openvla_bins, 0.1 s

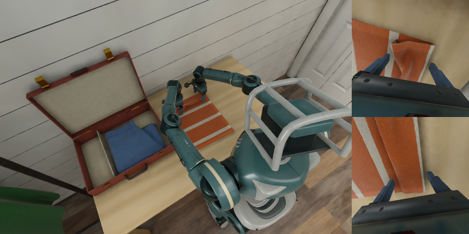R 160 -149 1244, 11 54 83, -49 -70 52, 86. L 7 -63 1201, 10 55 83, -49 -70 52, 105. Base. Camera 1006, -9 -54 -84

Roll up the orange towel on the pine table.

128 129 130 128 128 128 200 128 129 131 128 128 128 244 128 128 128
